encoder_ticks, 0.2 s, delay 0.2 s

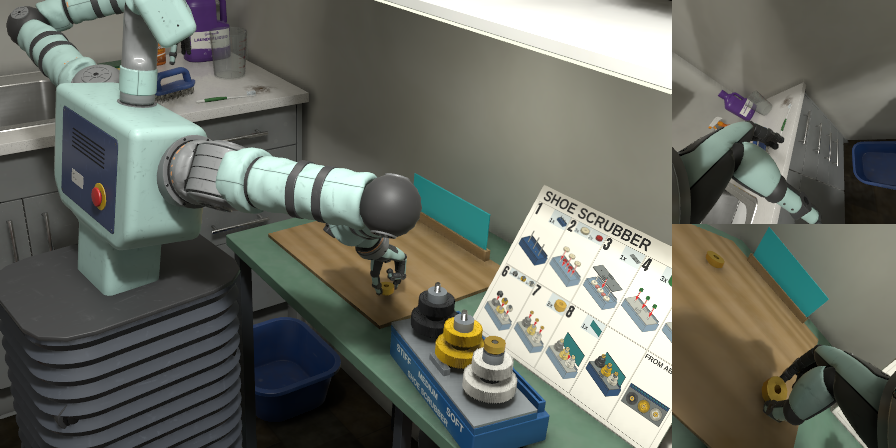R joints 67 90 -89 137 44 -67 114, 408 -296 39, 0 0 -100, 100 -9 0, 15, tips 13 20 104, 13 57 105, 5 37 60. L joints 111 121 -77 126 119 -110 103, 380 450 343, 0 0 -100, -76 -64 0, 81, tips 13 10 103, 18 -89 104, 3 -90 105. Torso joints 219. Base. Camera -543 -1285 862, 57 69 -45, 78 -63 2
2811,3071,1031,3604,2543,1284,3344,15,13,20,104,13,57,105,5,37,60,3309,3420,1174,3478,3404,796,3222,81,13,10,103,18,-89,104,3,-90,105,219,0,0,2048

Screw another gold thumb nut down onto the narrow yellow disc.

2897,3282,1080,3636,2746,1407,3101,0,14,33,101,15,43,102,5,37,56,3309,3421,1174,3479,3404,796,3222,81,13,10,103,18,-89,104,3,-90,105,219,0,0,2048
